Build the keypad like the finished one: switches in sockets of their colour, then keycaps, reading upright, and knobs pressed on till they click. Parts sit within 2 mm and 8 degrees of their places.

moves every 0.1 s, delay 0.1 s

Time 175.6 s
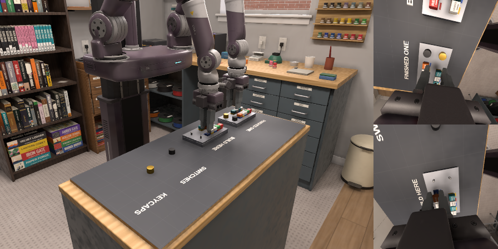C523 R517594464500600500423500564017e488474475 L547592511500600500423500564030e532467527

hold
R499501499
R498503499
R498506500
R499508500
R499508500
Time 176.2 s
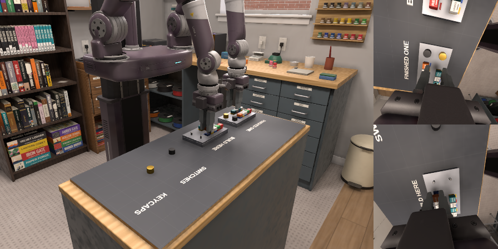C523 R517596464500600500423500564017e489476475 L547592511500600500423500564030e532467527

R499507500
hold
hold
hold
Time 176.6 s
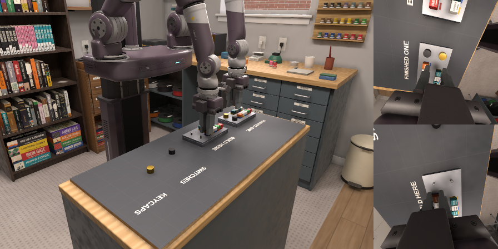C523 R517598464500600500423500564017e490477474 L547592511500600500423500564030e532467527

R499504501
R499507501
R499508501
R499509501 L500500500
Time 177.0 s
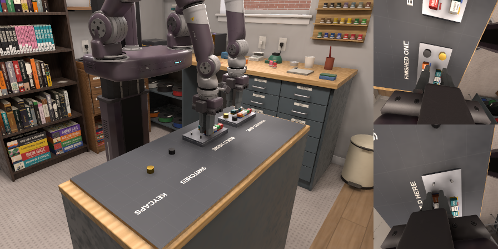C523 R516599464500600500423500564017e490478474 L546591511500600500423500564030e532467527

R499510500
R499509500
R499505500
R499502500
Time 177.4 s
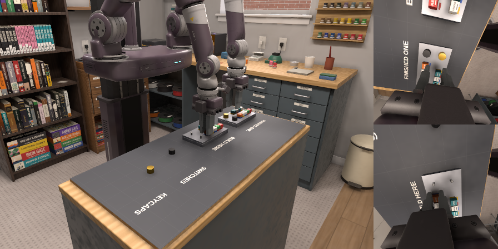C523 R516599464500600500423500564017e490478474 L546592511500600500423500564030e532467527

R499501500
hold
hold
R499499501
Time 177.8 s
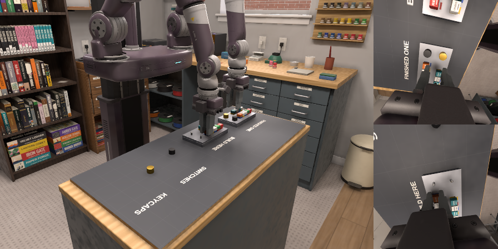C523 R517599464500600500423500564017e490477474 L547592511500600500423500564030e532467527

hold
hold
hold
R499500500500500500513
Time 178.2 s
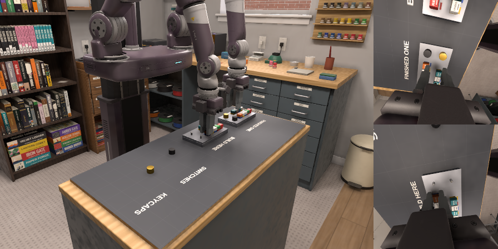C523 R517598464500600500423500564017e490477475 L547592511500600500423500564030e532467527

hold
hold
hold
hold
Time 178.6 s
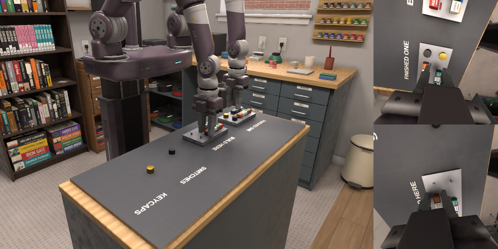C523 R517599464499600500423500564030e490477474 L547592511500600500423500564030e532467527

R499496501
R499492500 L499499500
R496486496500499499500 L496499496
R491483491500498500500 L491499491
R482484481500496500500 L481499480
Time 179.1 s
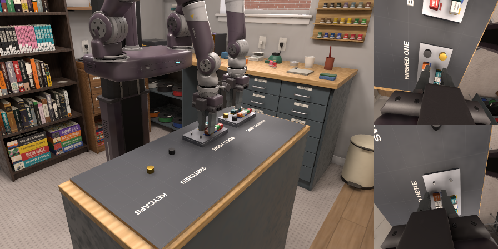C523 R516595463500600500423500564030e487473474 L546592510500600500423500564030e531467526

R473489470500494500500 L472499469
R465495460500492500500 L464500459
R459498453499490500500 L458499452
R457500450499489501500 L455499449
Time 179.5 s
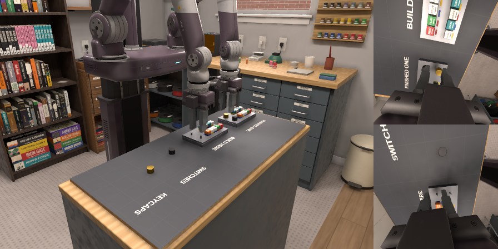C523 R505591450501600501417500556030e478470463 L534592497500600501423500564030e520469516

R456500450499489501500 L454499449
R457499450499489501500 L455499450
R457499450499489501500 L455499449
R456499450499489501500 L455499448
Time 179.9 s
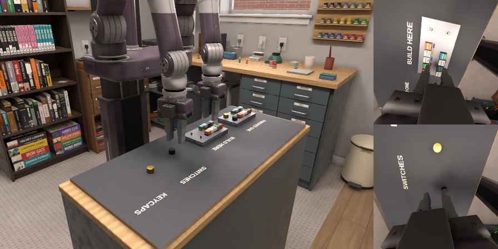C523 R487591429501600501409500542030e466470450 L516592475501600501423500564030e506473506

R456500450499489501500 L455499449
R458499452499489501500 L456501451
R459499454499489501500 L458503453
R465499460499491501500 L464507459
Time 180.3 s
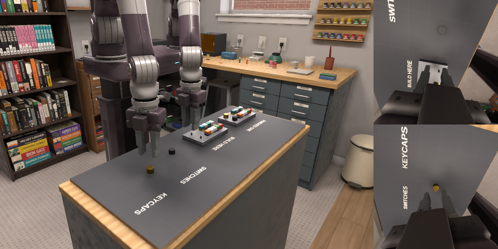C523 R470591408501600501404500528030e454474439 L498593454500600501423499564030e494483498

R471499467499493501500 L471511467
R481499478499495501500 L480511478
R488499487499497501500 L488509486
R494499494 L494505493
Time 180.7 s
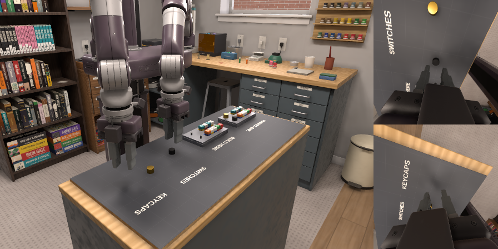C523 R460591396500600501402500518030e448477434 L488597441500600501423499564030e489494493

hold
L499499501499500500500
hold
hold
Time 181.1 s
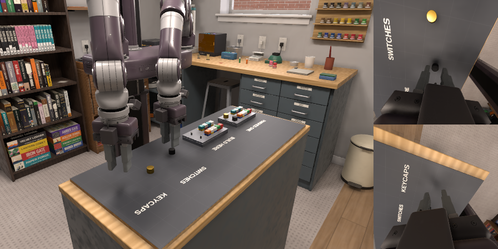C523 R459591394500600500402500518030e448477434 L487598440500600500423500564030e489495493

hold
L501499502
R501498502
L501499503
hold
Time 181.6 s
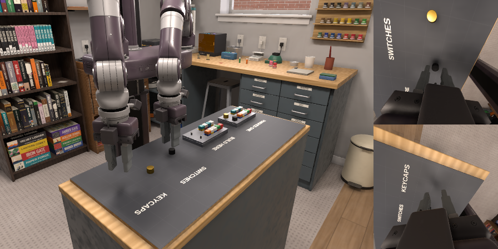C523 R459591394500600500402500518030e448477434 L487598440500600500423500564030e489494493

R500499502
L500499501
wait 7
L500504501
L501510501
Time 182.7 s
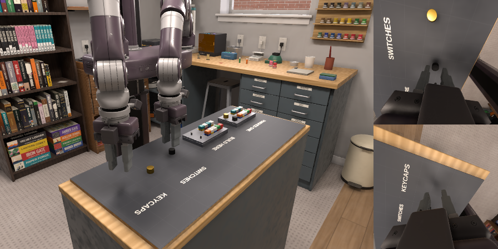C523 R459591395500600500402500518030e448477434 L487598440500600500423500564030e489495493

L501515501
L501516501
L500513501
L500508502
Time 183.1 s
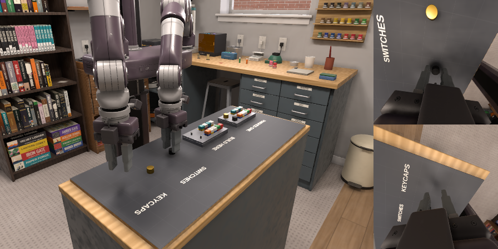C523 R459591395500600500402500518030e448477434 L487605440500600501423500564030e489500492

hold
hold
hold
hold
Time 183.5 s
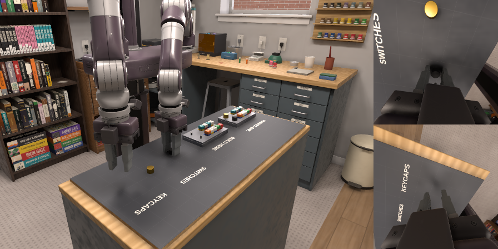C523 R459591395500600500402500518030e448477434 L487606440500600500423500564030e489501492

hold
L500499501500500500470
hold
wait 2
R501499503500498500500 L500496501
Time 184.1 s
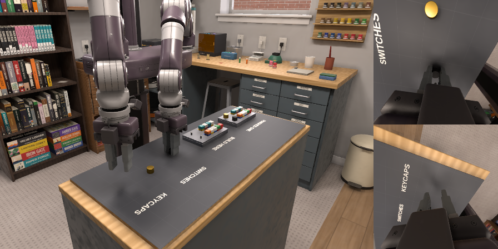C523 R459591395500600500402500518030e448477434 L487606440500600500423500564020e489501492

R503499505500497500500 L500489502
R507499509499494500500 L502482504
R511498514499489500500 L506476507
R516498519500485500500 L514476512
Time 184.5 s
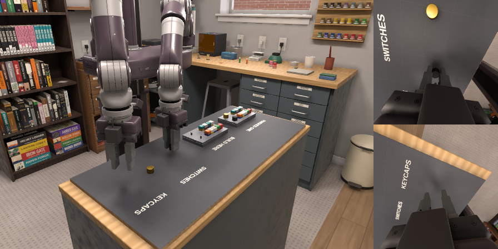C523 R462591398500600500400500509030e450476436 L488600441500600500423500564020e490495493

R519499523500482500500 L524481519
R520500524500481500500 L532489525
R520502524500481500500 L537495528
R518506521500483500500 L536499528
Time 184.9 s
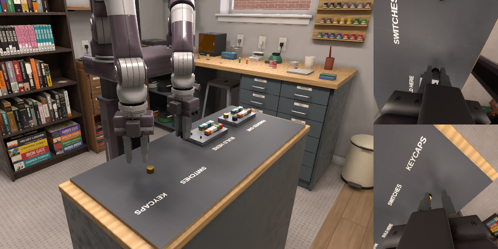C523 R470592407500600500402500483030e456474440 L500595450499600500423500564020e497485497

R515511518500486500500 L531500524
R511512514500490499500 L523499519
R507510510501493499500 L515499512
R503506506 L507499507
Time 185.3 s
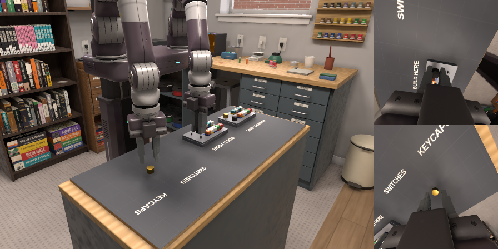C523 R475596412500600500406500467030e460476441 L511595458500600500423500564020e503481500

R501502503500499500500 L503500504
hold
L500499501
hold
hold
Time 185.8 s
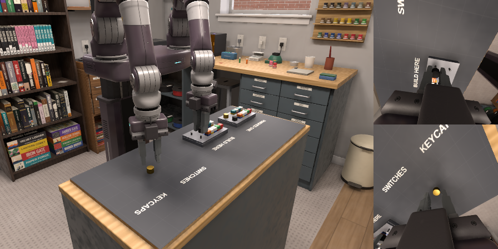C523 R475597413500600500406500466030e460477441 L511595458500600500423500564020e504481500

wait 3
R499504502 L500501501
R499509502 L499504501
R499514501 L499507501
R500515500 L500508501
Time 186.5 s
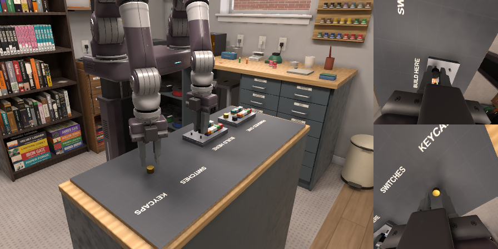C523 R475600413500600500406500466030e461480439 L511596458500600500423500564020e504483500

R500513501 L500508501
R500507501 L500507501
R500502502 L500505502
hold
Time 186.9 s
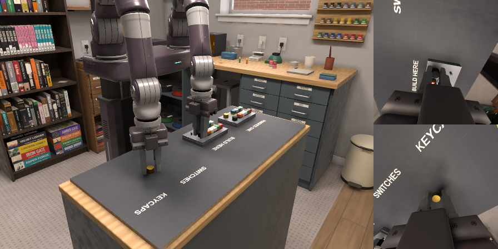C523 R475605413500600500406500466030e461483438 L511600458500600500423500564020e504485499

hold
hold
L500503501
L500508501
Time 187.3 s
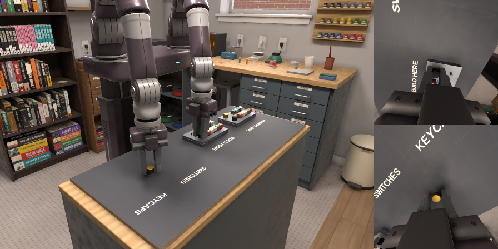C523 R475605413500600500406500466030e461483438 L511600458500600500423500564020e504486499

L500508501
L500510501
hold
hold
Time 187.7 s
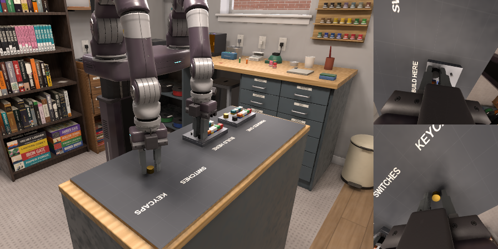C523 R475605413500600500406500466030e461484438 L511601458500600500423500564020e504487498

L500507502
L500504502
L500503502
hold
